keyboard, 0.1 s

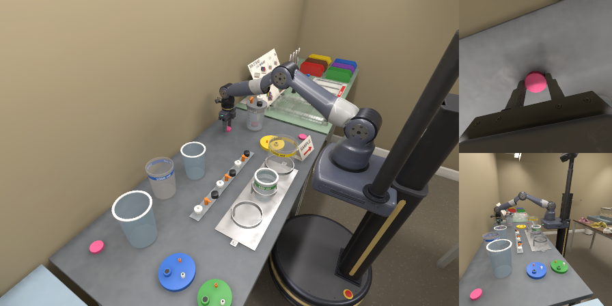R 1 768 1176, 0 100 0, 51 0 86, 43. Base. Camera 1636, 1 63 78, 100 -2 0

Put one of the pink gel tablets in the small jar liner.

> d2 r12 s6 x3
